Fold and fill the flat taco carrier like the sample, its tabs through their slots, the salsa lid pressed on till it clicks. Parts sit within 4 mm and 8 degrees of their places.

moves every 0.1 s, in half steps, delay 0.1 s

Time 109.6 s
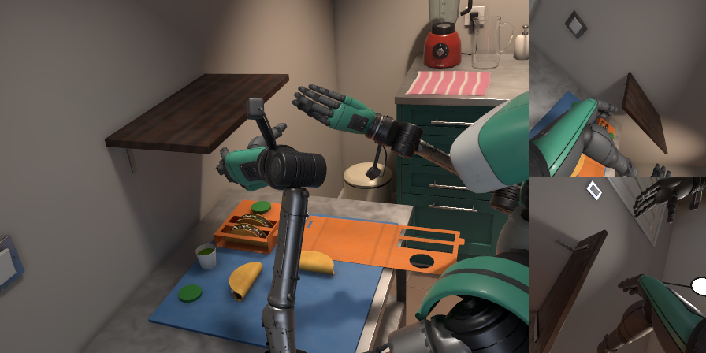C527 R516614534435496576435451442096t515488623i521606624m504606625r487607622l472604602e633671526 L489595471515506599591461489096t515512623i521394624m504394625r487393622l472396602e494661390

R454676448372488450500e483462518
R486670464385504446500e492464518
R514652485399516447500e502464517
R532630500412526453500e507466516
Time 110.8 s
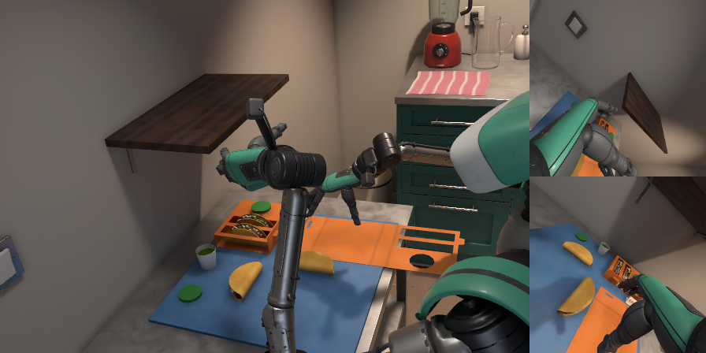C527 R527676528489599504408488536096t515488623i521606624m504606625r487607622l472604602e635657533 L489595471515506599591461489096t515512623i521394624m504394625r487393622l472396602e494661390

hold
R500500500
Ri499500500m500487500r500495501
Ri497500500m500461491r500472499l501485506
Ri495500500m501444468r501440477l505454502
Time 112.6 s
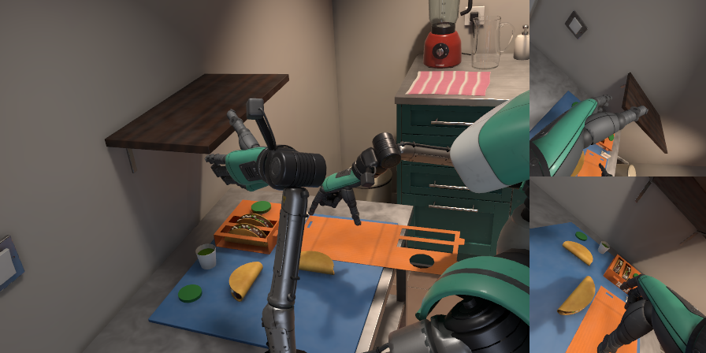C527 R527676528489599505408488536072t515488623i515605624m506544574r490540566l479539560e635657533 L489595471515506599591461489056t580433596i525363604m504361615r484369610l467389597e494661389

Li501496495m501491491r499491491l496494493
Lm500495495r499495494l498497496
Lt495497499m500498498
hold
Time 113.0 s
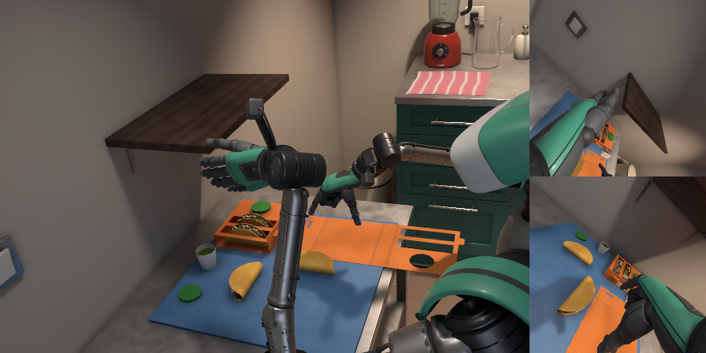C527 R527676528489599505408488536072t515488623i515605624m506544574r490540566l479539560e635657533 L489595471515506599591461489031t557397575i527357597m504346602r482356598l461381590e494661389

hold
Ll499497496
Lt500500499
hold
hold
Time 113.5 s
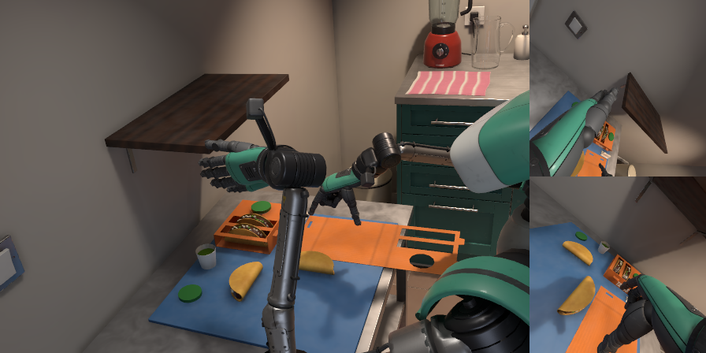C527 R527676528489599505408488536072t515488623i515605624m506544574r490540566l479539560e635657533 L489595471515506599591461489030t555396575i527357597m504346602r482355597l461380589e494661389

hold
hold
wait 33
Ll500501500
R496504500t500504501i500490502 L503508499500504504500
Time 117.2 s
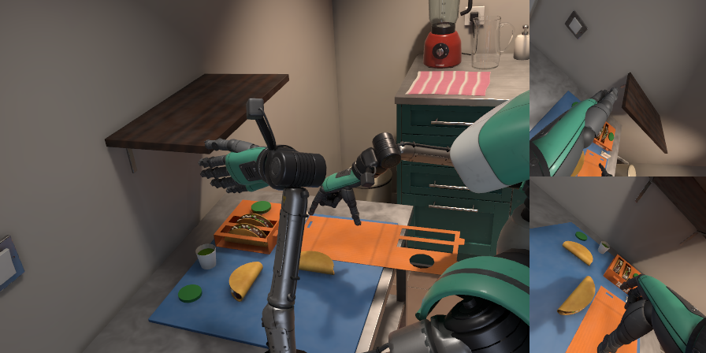C527 R527676528489599505408488536072t515488623i515605624m506544574r490540566l479539560e635657533 L489595471515506599591461489030t556396574i527357597m504346602r482355597l461379588e494661389

R488520500498500496500t500510501i500484501 L510528499497514512500
R478534501497500494500t500511501i500485496 L517550498497522521500l499496495
R474540501497500494500t500511500i500488490 L520560498496528526500
R474540501499498495500t500510495i501489484 L523562497496528526500
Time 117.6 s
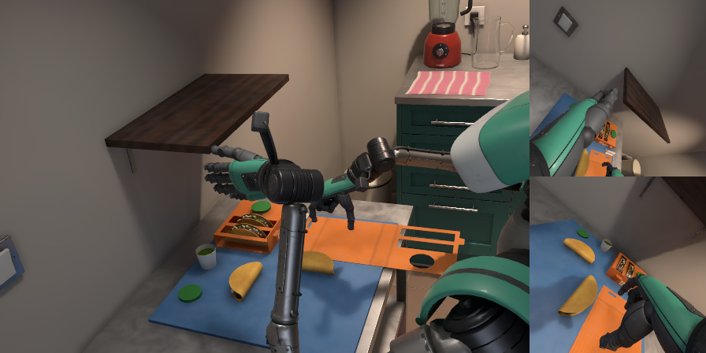C527 R523681528492600503407492536049t515500624i515585620m506544574r490540566l479539560e631659532 L492604470527511596593472477030t556396574i527357597m504346602r482355597l461380589e498670384

R476538502499498495500t500512487i500496492 L524562498495530527500
R476538502499498495500t500511484i500497493 L526562499495530527500
R476538502497500494500t500509496i500496498m500500499r500500499l500501499 L523562500495530527500
R477538500497500494500t499498502i500500499m500500499r499500500 L522562499496528526500
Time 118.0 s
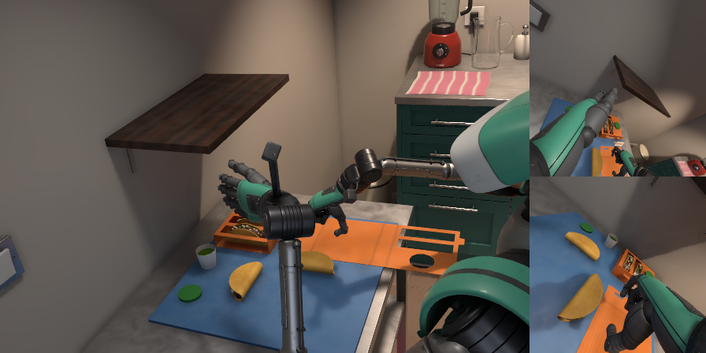C527 R519689528497600501407496535031t516515611i516578609m506544574r490540566l479539560e625661530 L498617470543520588590489458030t556396574i527357597m504346602r482355597l461380588e504680376

R476536502499500495500t500500497i500501500m500500501 L523562497496530526500
R481532501500500496500t500505496i501496499m500500499r500500499l500500499 L524562498495530527500
R490518501499500497500t501512496i502489497m500500497r500500497l500500497 L523562500495530527500
Rt500499498i500501500m500500501r501500500l500500501 L525562501497528528500
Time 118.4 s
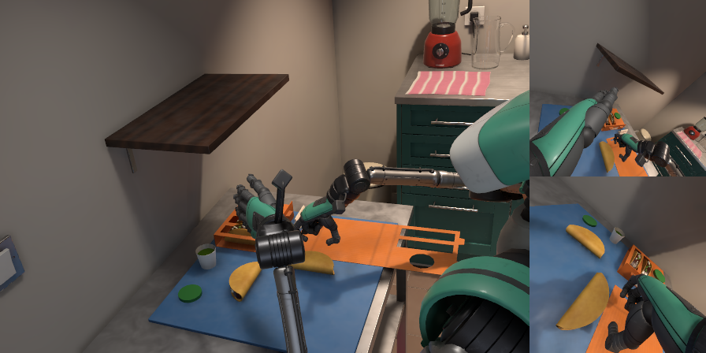C527 R515696528500600500406500535024t516520610i517573608m506544573r490540565l479539558e621663529 L503630469555532577580503441030t556396574i527357597m504346602r482355597l461379588e510686370

Rt500496498i499505500m500500502r500500501 L526562499495530527500
Rl500500502 L526562499495530527500
Rt500498499 L524562498495530527500
Ri500501500 L523558500496528526500
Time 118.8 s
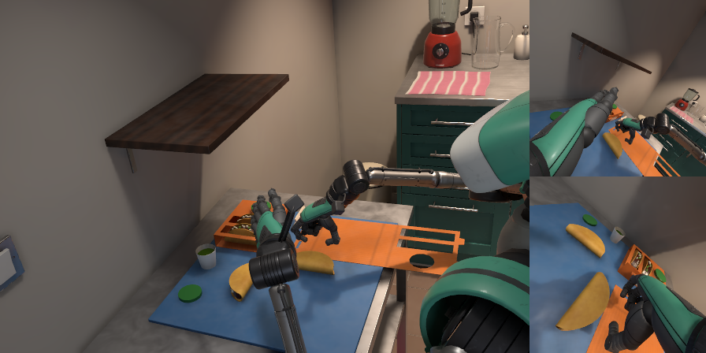C527 R515695528500600500406500535030t516516608i516578608m506544575r490540566l478539560e621663529 L507641469562543565567514427030t556396574i527357597m504346602r482355597l461379588e513688367

L522552502496524523500
L516540500497518517500
L510522499499510509500
hold
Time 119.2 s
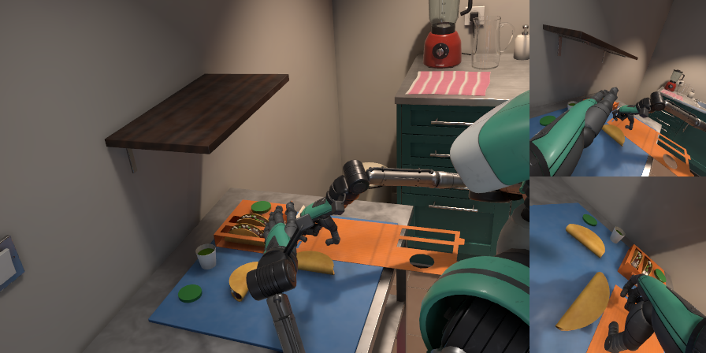C527 R515695528500600500406500535030t516516607i516578608m506544575r490540566l478539560e621663529 L512652468564554554552521417030t556396574i527357597m504346602r482355597l461379588e516690365

hold
L500498500
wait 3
L500498500499500502500e489486484
Le476466462
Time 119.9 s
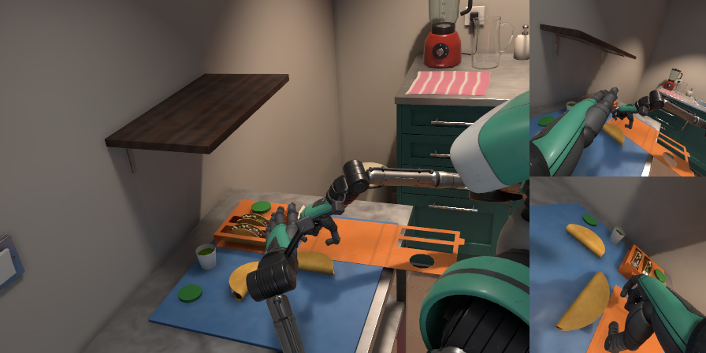C527 R515695528500600500406500535030t516516607i516578608m506544575r490540566l478539560e621663529 L512652468565554554552522417030t556396574i527357597m504346602r482355597l461379588e516690365

Le470452448
Le471448446
Le474444450
Ll500501500e476442454
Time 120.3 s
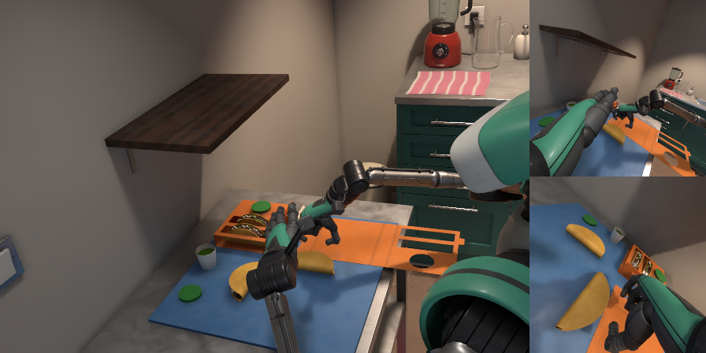C527 R515695528500600500406500535030t516516607i516578608m506544575r490540566l478539560e621663529 L512652468564555554551521417030t556396574i527357597m504346602r482355597l461379588e511682356

Le483454467
Ll499498497
Ll499496495
hold
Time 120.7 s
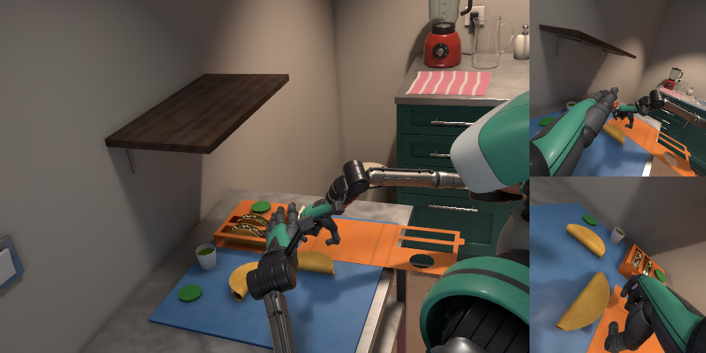C527 R515696528500600500406500535030t516516607i516578608m506544575r490540566l478539560e621663529 L512652468564555554552521417030t556396574i527357597m504346602r482355597l461381590e507673349

hold
R499518495
R496534491
R494534483
R491516476
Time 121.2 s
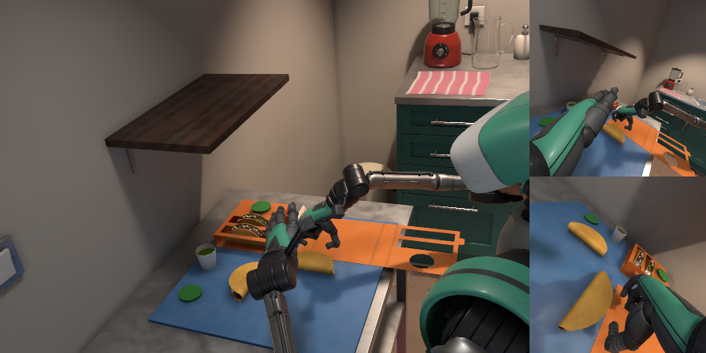C527 R515699527500600500406500535030t516516607i516578608m506544575r490540566l478539560e621664528 L512652468564554554552521417030t556396574i527357597m504346602r482355597l461380589e508673349

R488504470
R487500467e485498498
R486500464
R486500464
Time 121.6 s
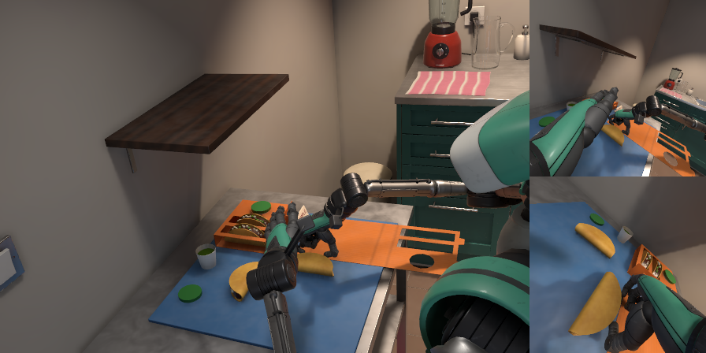C527 R512701522500600500407500535030t516516607i516578608m506544575r490540566l478539560e619666527 L512652468564554554552521417030t556396574i527357597m504346602r482355597l460380588e507673349

R485498463
R488498465
R493498477
R497498494
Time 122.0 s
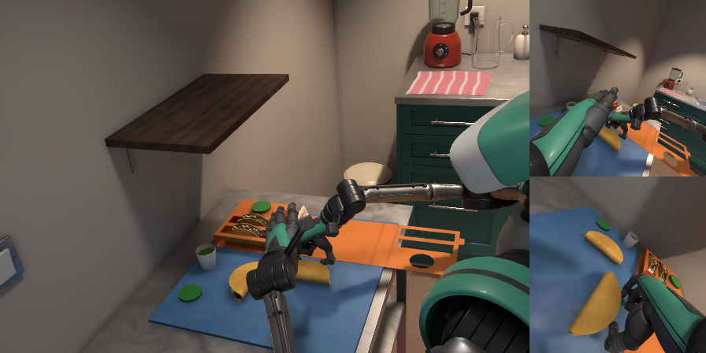C527 R510701514500600500406500535031t516516607i516578608m506544575r490540566l478539560e614666525 L512652468564554554552521417030t556396574i527357597m504346602r482355597l460379588e507673349

R505488515
R510476531500498500500
R502474548499496497500
R488478556498494492500 L503502502500502500500
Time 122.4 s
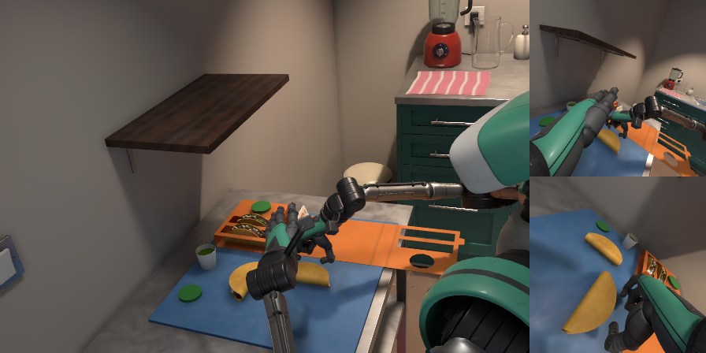C527 R510698517500600500406500535031t516516607i516578608m506544575r490540566l478539560e615664527 L512652468564554554552521417030t556396574i527357597m504346602r482355597l460379588e507673349

R471484564495490485500 L511520513499510509500
R463490567494488483500 L520540526497518517500
R466492559495488485500 L527552537497524524500
R476494544498492492500 L531556539496528526500
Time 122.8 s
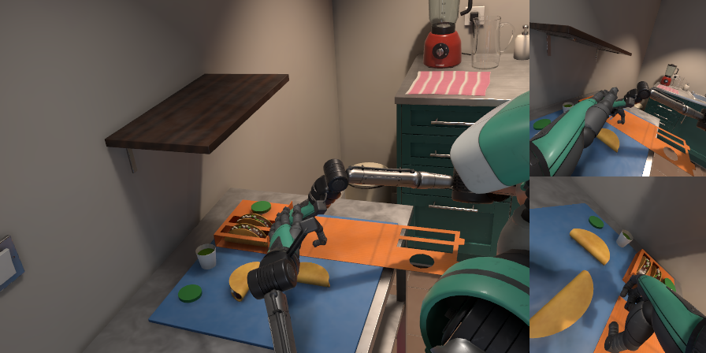C527 R506695528509600497405509529031t516516607i516578608m506544575r490540566l478539560e608660526 L514656471564558549545523414030t556396574i527357597m504346602r482355597l460379588e507675352

R488496525499496497500 L535558539495530527500
L535558539495528527500
L535558539498528527500
L533558538496528526500
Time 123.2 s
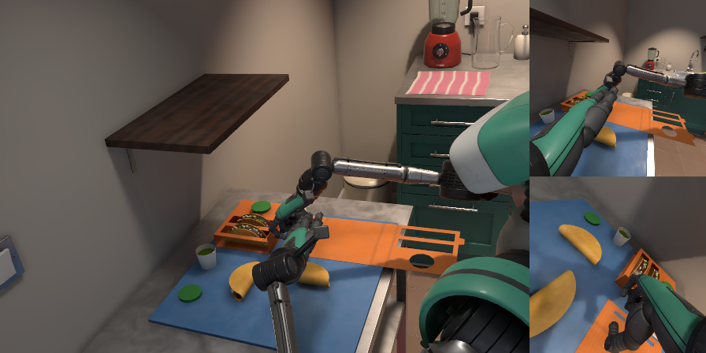C527 R502695534513599496404514525031t516516607i516578608m506544575r490540566l478539560e602657524 L520668478561571535522527406030t556396574i527357597m504346602r482355597l460379588e505678363

L533560538496528526500
L535558539495528527500
L535560539497528528500
L535558539498528527500
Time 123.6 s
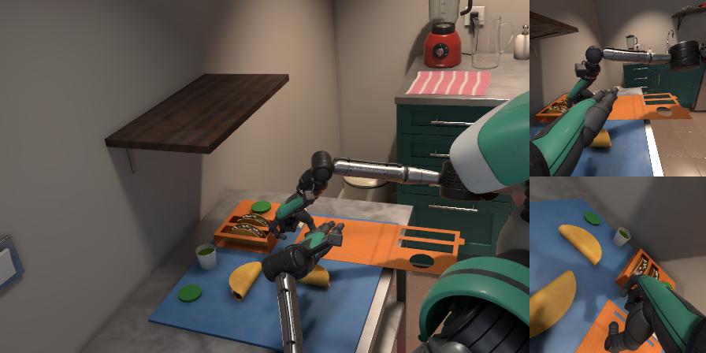C527 R502695534513599497404513525031t516516607i516578608m506544575r490540566l478539560e603657524 L528682487551584519494526404030t556396574i527357597m504346602r482355597l460379588e505681378

L535560539496528526500
L536556537496526526500
L530550532497524524500l500501500
L524538526499518518500
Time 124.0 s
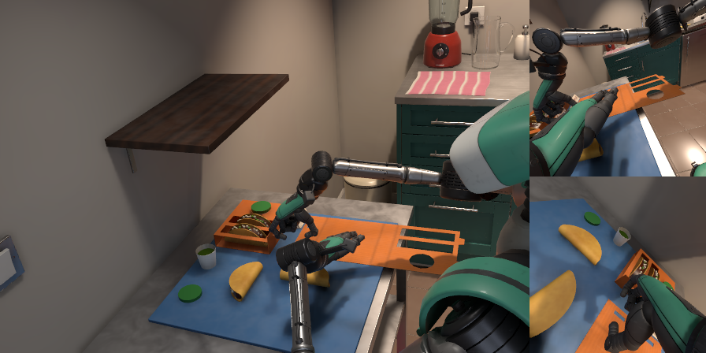C527 R502695534513599497404513525031t516516607i516578608m506544575r490540566l478539560e603657524 L534694494538592508471520406030t556396574i527357597m504346602r482355597l460379588e506681390

L512522514498510511500
L504508505500504504500l499496495
hold
hold
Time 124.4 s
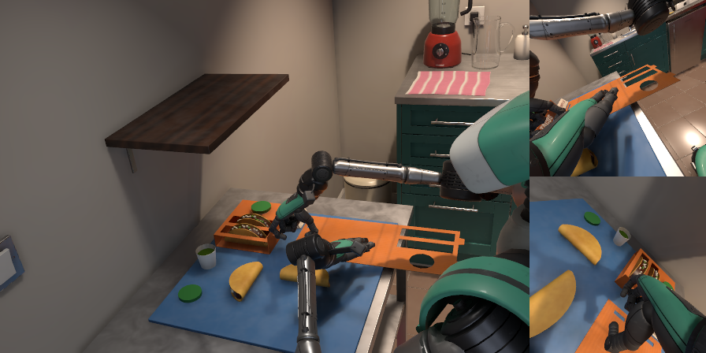C527 R502695534513599497404513525031t516516607i516578608m506544575r490540566l478539560e603657524 L536699497532595505463517409030t556396574i527357597m504346602r482355597l461381590e506681393

hold
hold
R502520501 L503522499496500502500
R503542499 L503542499491500504500
R504552500 L502550501
